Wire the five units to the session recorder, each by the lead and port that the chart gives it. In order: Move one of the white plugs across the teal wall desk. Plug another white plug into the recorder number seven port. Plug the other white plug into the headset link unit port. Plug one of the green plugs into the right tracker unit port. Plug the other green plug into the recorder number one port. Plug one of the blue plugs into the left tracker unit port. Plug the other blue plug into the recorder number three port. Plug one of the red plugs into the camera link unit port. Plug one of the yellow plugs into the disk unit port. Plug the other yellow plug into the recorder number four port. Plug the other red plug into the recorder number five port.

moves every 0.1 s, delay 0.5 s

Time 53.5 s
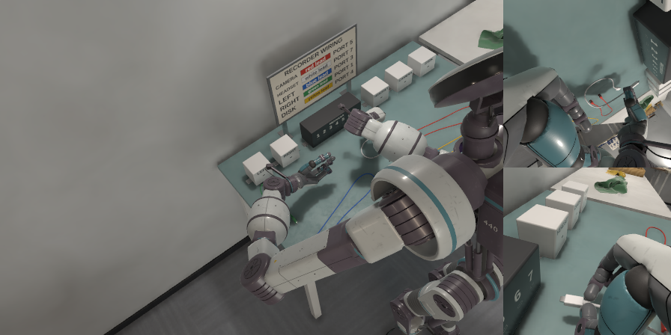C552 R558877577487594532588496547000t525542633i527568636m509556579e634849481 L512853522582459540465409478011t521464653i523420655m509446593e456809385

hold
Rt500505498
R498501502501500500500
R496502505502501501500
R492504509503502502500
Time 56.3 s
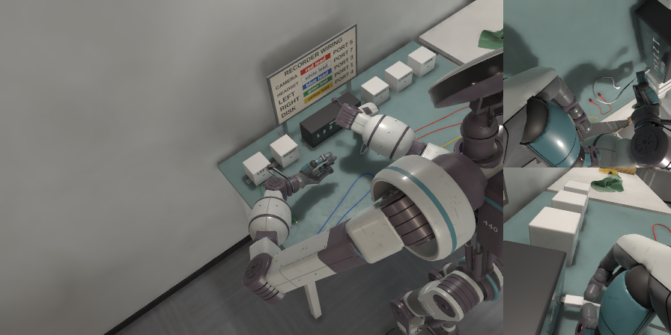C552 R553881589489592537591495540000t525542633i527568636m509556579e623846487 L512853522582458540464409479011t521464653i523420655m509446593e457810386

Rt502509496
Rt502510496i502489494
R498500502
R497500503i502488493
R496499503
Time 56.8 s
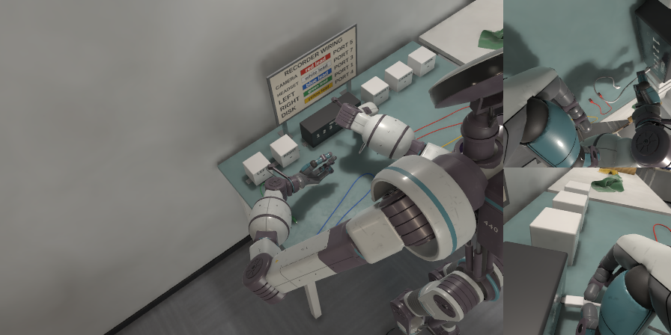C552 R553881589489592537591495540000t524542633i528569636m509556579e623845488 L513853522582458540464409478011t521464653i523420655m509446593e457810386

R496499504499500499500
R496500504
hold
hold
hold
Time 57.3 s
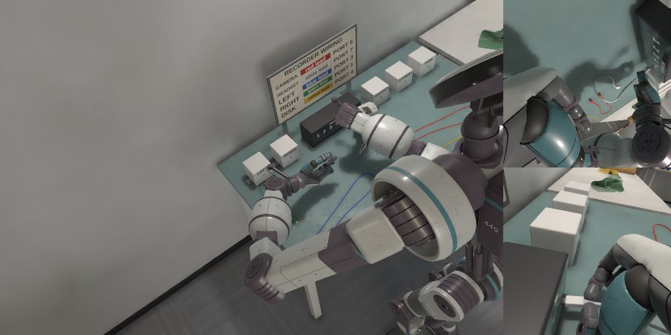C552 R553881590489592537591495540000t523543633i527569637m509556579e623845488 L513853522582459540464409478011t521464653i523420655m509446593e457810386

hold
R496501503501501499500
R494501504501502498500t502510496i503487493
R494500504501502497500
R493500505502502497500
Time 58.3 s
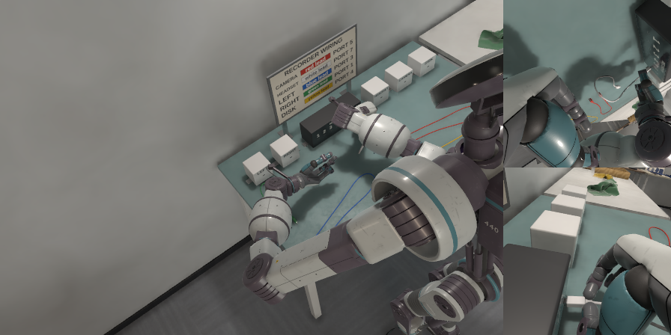C552 R552880590494592538592491537000t523544633i529570638m509556579e620844489 L513853522582459540464409478011t521464653i523420655m509446593e457810386

hold
hold
hold
hold
R493503505498500503500e496497505
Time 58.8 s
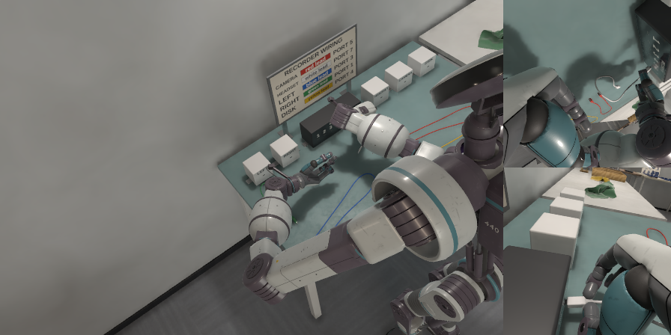C552 R552880591495592539593490536000t522545633i529571638m509556579e619844490 L513853522582459540464409478011t521464653i523420655m509446593e457810386

R492503505496502506500e495497504
R492501505496502507500
R491502505496502506500
R491502505497501504500
hold
hold
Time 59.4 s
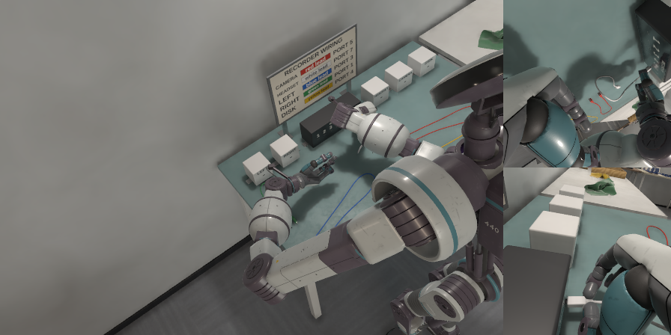C552 R552880591493592538593493535000t522545633i529571638m509556579e619844490 L513853522582459540464409478011t521464653i523420655m509446593e457810386

hold
hold
hold
R496500501
R498500499
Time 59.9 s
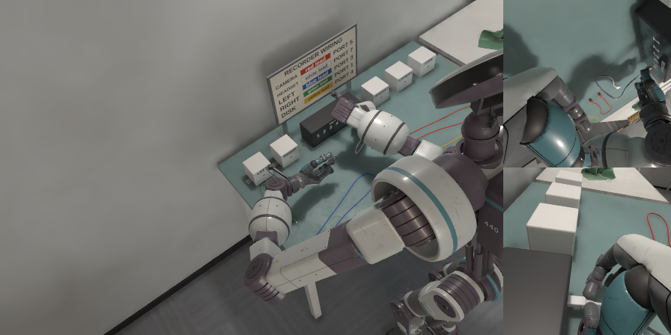C552 R551881591487593534595502532000t522544633i529571638m509556579e617844489 L513853522582459540464409478011t521464653i523420655m509446593e457810386

R499501497
R500501496
R500500497
R500500498
hold
hold
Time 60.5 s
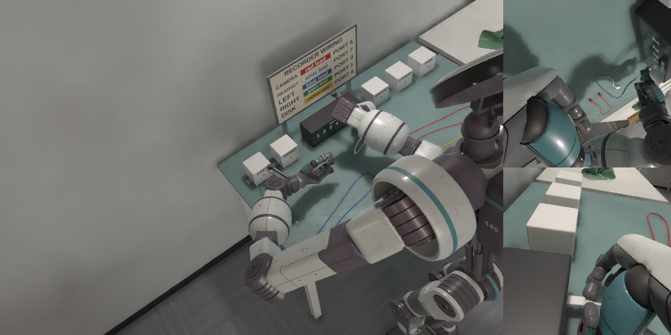C552 R551880591487593534595502532000t523544633i529570638m509556579e618844489 L512853522582459540464409478011t521464653i523420655m509446593e457810386

hold
Rt501509496i500487492
hold
hold
R499500501i502489494
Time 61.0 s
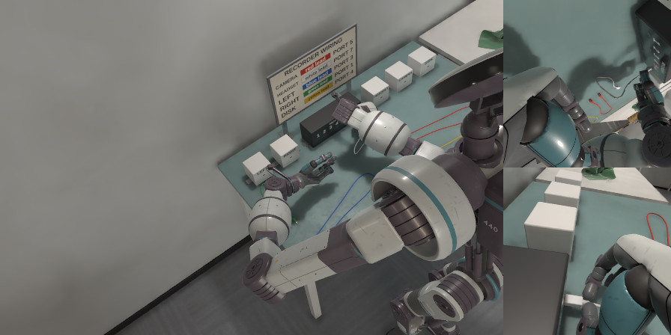C552 R551881590487593534595502532000t524546633i529568637m509556579e618844488 L512854522582458540464409479011t521464653i523420655m509446593e458810386

R499500503t501506498i502492496
R498499504t501505498
R497499506t501506497i502491495
R496499507t501507496
R495500507t501508496i501489493
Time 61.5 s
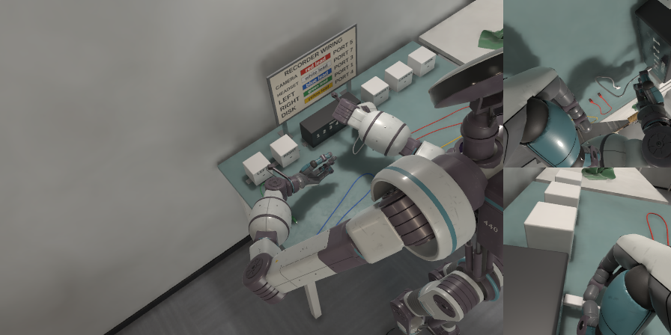C552 R551881589487593534595502532000t524546632i528566636m509556579e618844488 L512854522582458540464409479011t521464653i523420655m509446593e458810386

R495500507t502509496i502488493
hold
R496500505t502508496
R497501504t502508496
R498501503
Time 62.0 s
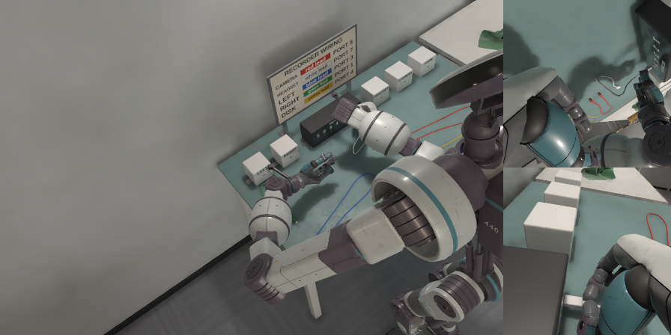C552 R552881590487593533595502532000t524547632i528566636m509556579e618844488 L513853522582459540464409478011t521464653i523420655m509446593e457810386

R498501501
hold
hold
hold
R497500502
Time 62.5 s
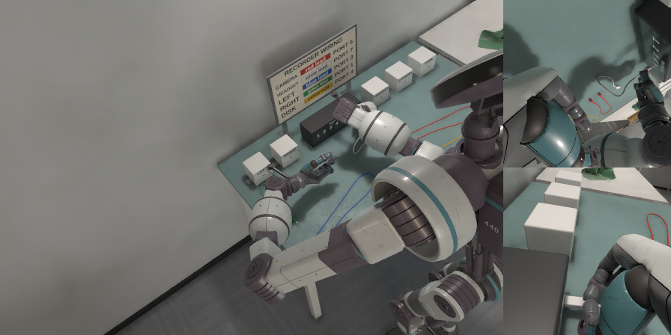C552 R552880590487593534595502532000t524548632i527567637m509556579e618844488 L513853522582459540464409478011t521464653i523420655m509446593e457810386

R497500503t501502498i501495495m500499504
Rt500493501i499507497m500498509
Rt500488503i498513499m500500510
R499497501t500487503i498514500
R500495500t502488503i499508501m500500506
R501494499t501497500i500502500
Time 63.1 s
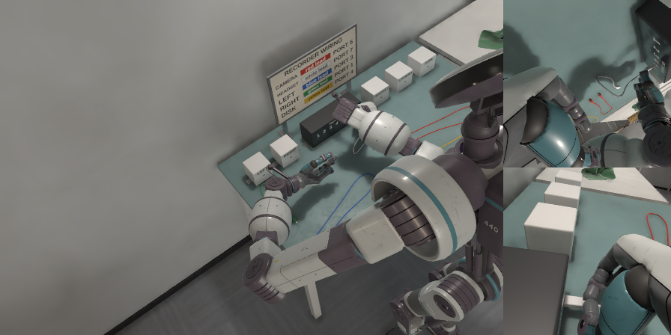C552 R552881590487593534595502532000t524548632i528567637m509556579e618844488 L513853522582458540464409479011t521464653i523420655m509446593e457810386

R502492498t500501499
R504487495t500502499
R507483492501500500500
R513478487503499501500e518506494
R520475482504499502500e527509491
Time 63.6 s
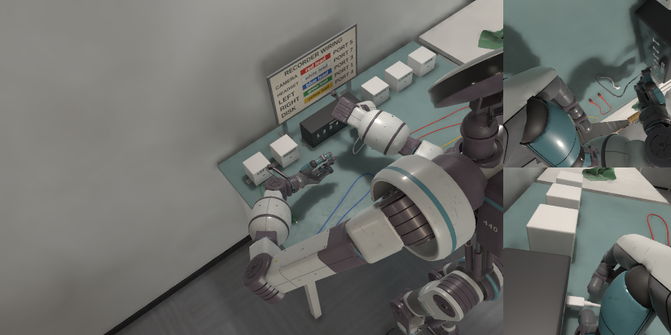C552 R551879590487593534595502532014t524534634i526581635m509555592e618844489 L512854522582458540464409479011t521464653i523420655m509446593e457810386

R527473478505498502500
R530472476505498502500
R530472476506498502500
R527474477506498502500e533506485
R521481482504499501500e526503490
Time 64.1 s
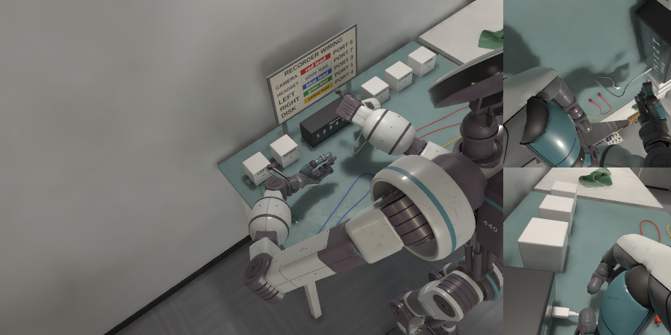C552 R557869584485592537594502533012t524536633i526581635m509554593e625847485 L512854522582458540464409479011t521464653i523420655m509446593e457810386

R514487489503500501500e516502494
R506494495
hold
hold
hold
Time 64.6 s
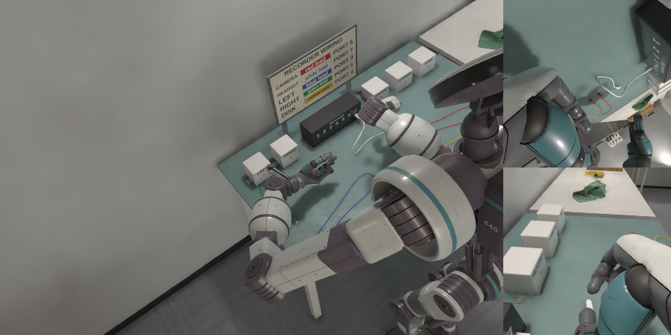C552 R570856573480587545593502537012t524536633i526581635m509554593e640851478 L512853522582459540464409479011t521464653i523420655m509446593e457810386

hold
R501500500 B500503500
B499507500
B498513501
B498518502
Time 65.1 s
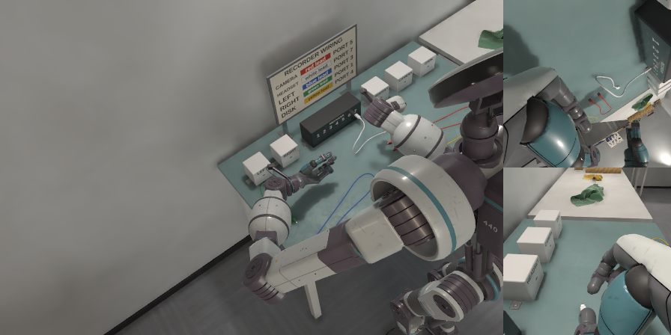C552 R572853571479586547593502537012t524536633i526581635m509554593e644851476 L512853522582458540464409478011t521464653i523420655m509446593e457810386

B498523502
B497526501
B496530501
B496533502
B496535503
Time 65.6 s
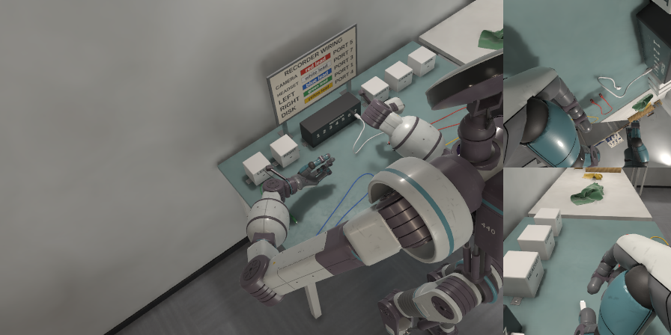C552 R570853569479586546593503537012t524536633i526581635m509554593e642851474 L510853520582459540464409479011t521464653i523420655m509446593e455810384

B496536503
B496537502
B496536502
B495535502
B496534502
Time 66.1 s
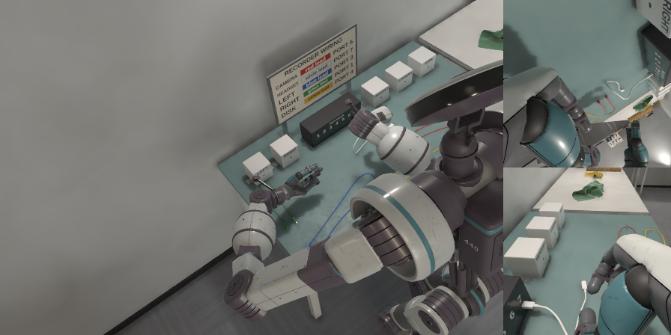C552 R556853559479586546593502538012t524536633i526581635m509554593e630851465 L496853510582459540465409478011t521464653i523420655m509446593e444810374

B496532502
B497528502
B497524502
B498520501
B498515501
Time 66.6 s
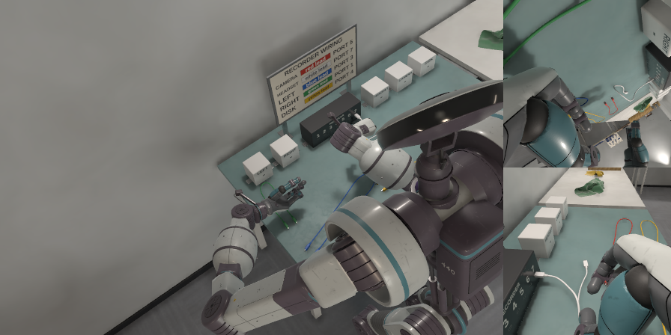C552 R539853546479586546592502538012t524536633i526581635m509554593e614851453 L480854496581458541465409478011t521464653i523420655m509446593e429810361

B499510501
B499505500
hold
hold
hold
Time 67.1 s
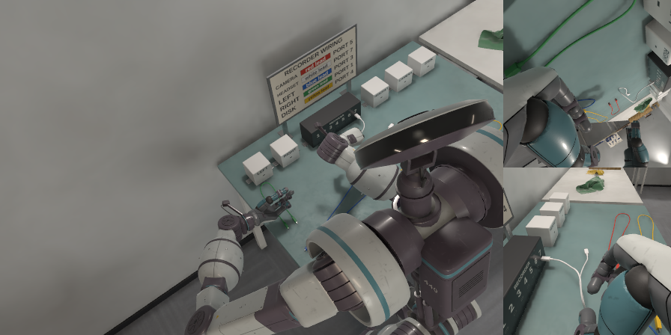C552 R528853537479586546592502539012t524536633i526581635m509554593e602851444 L469853487581458542465409478011t521464653i523420655m509446593e417810350

hold
hold
R501500501499501499500
R503501503497503498500
R505503507495505496500
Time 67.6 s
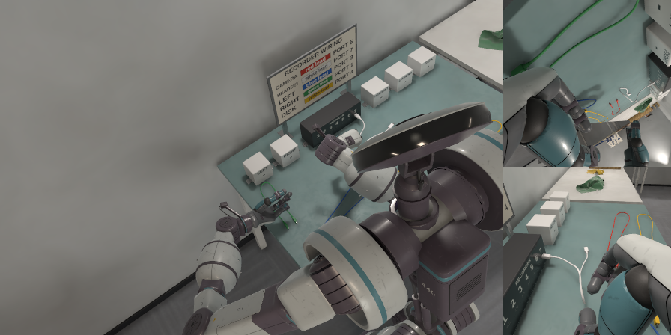C552 R527853536478586546592502539012t524536633i526581635m509554593e600851442 L467853486581459542465409478011t521464653i523420655m509446593e415810348

R506504510493507494500e473499501
R507504512491509493500e449501485
R508506513489511492500e434499477
R509507513489512491500e432493482
R510506513489512490500e437487491
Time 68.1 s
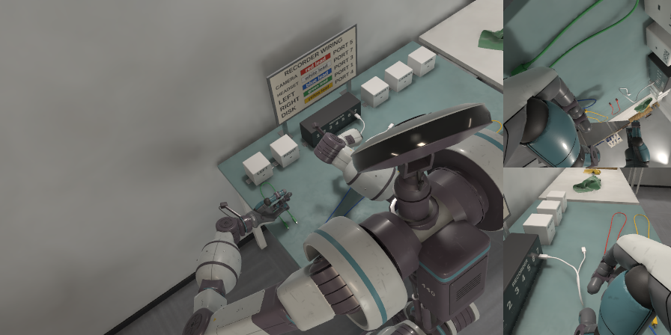C552 R527854537481588544593502536012t524536633i526581635m509554593e599851443 L467853486581458542465409478011t521464653i523420655m509446593e415810348

R512507514490513490500e443483498
R513507516491513490500e449480505
R513507516492514490500e455479511
R513506517494515490500e460477516
R515506518495515490500e465475520
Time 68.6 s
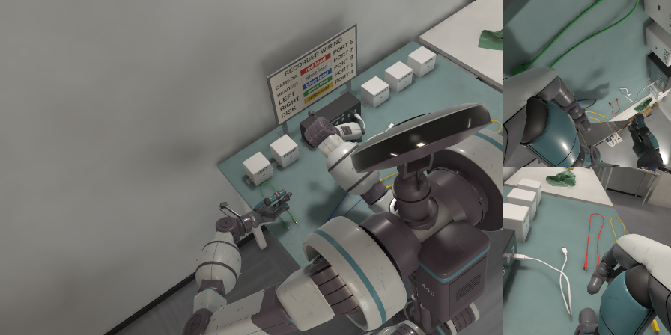C552 R534857543502597526598493517012t524536633i526581635m509554593e566848437 L467853486581458542465409478011t521464653i523420655m509446593e415810348

R516504519496515490500e469474524
R517504519498516491500e475474526
R517504518501516493500e480475527
R517501518504516496500e486477526
R517501517506516498500e490480525
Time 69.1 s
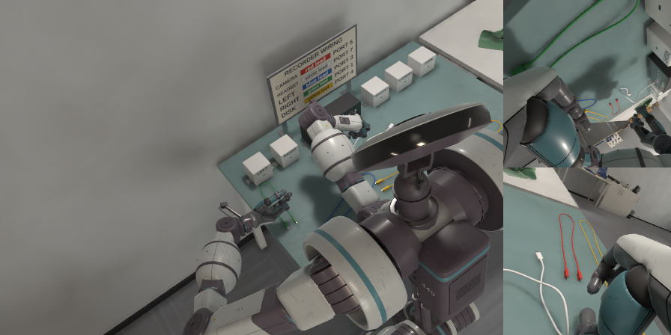C552 R541861550521597509598479495012t524536633i526581635m509554593e547839442 L467854486581458542465409478011t521464653i523420655m509446593e415810348

R518502516508516499500e495484523
R518502517509516500500e499486523
R519505518509515501500e505489523
R520512517509514503500e512494522
R521519518510514505500e520500521
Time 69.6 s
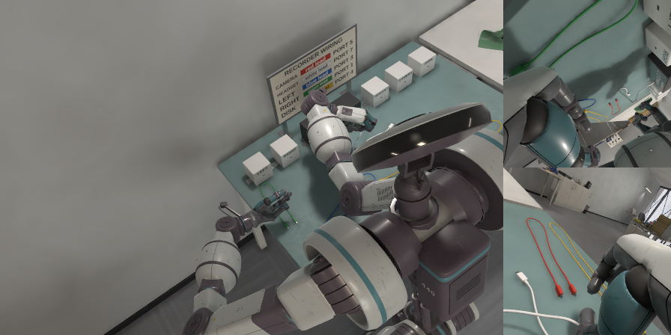C552 R551862560533594500589469467012t524536633i526581635m509554593e534825456 L467853486581459542465409478011t521464653i523420655m509446593e415810349

R521523518511514506500e526503521
R520524516510512505500e528506517
R516520514508509505500e526506514
R511515510506506504500e520505509
R507509506504504503500e512504505
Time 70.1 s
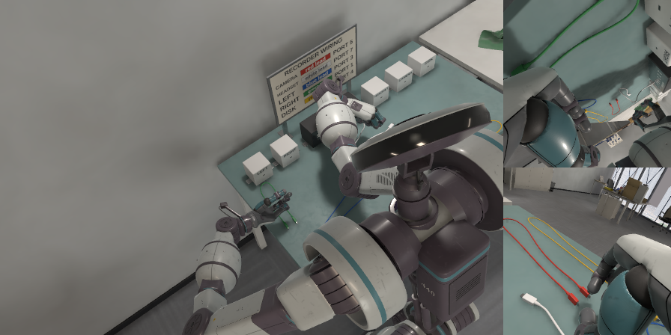C552 R561867569532594507576478439012t524536633i526581635m509554593e536819469 L467853486581459542465409478011t521464653i523420655m509446593e415810348

R503504502e505502502
hold
R500500500500500501500
hold
hold
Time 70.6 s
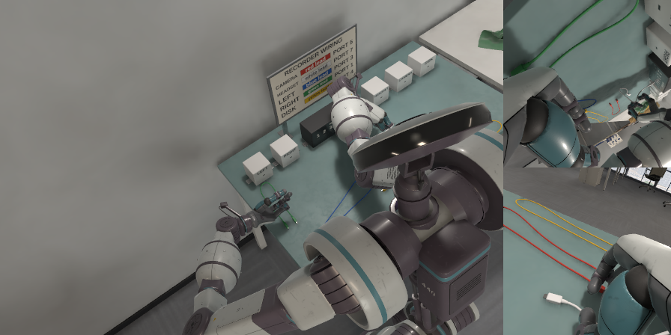C552 R570878577528595516564494424012t524536633i526581635m509554593e550821478 L467853486581459542465409478011t521464653i523420655m509446593e415810348

R502502500
R506505501e510504502
R513510501500501500500e517507503
R518513502e513505503
R518515502500501500500e507502502
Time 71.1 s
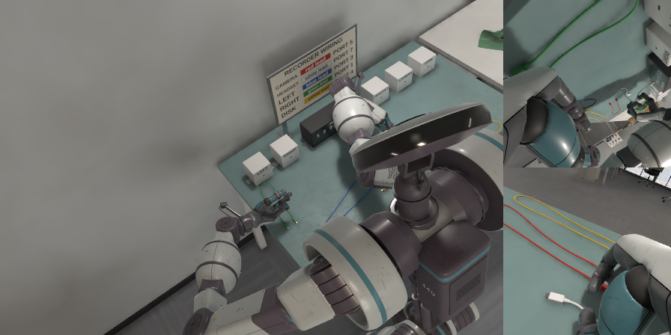C552 R570878577527595516564495423012t524536633i526581635m509554593e550821478 L467853486581458542465409478011t521464653i523420655m509446593e415810348

R514514501500501500500e506501502
R509513500500501500500
R504512500
R501511500
R500510500
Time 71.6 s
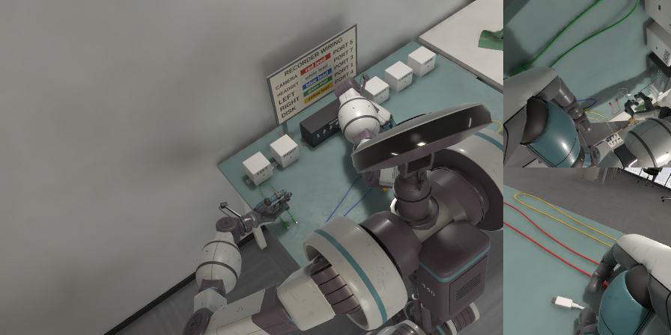C552 R576883577527595516563495423012t524536633i526581635m509554593e555823479 L467853486581459542465409478011t521464653i523420655m509446593e415810348

R500507500
R500505500
hold
hold
R500504500
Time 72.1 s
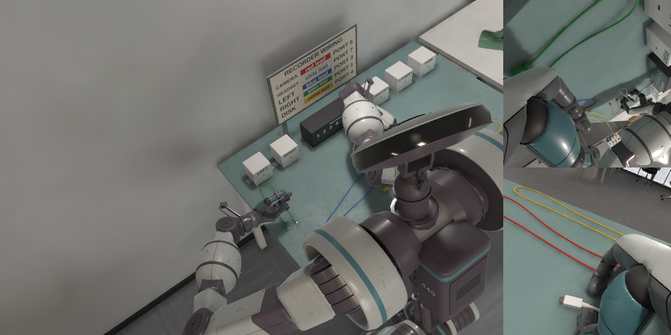C552 R579889578527595516562495422012t524536633i526581635m509554593e558823480 L467853486581459542465409478011t521464653i523420655m509446593e415810348

Rt499499502
Ri500498500
Rt499502501i500495500
Rt500503501
Ri501495500
Ri501495500
Rt499502501i500495500
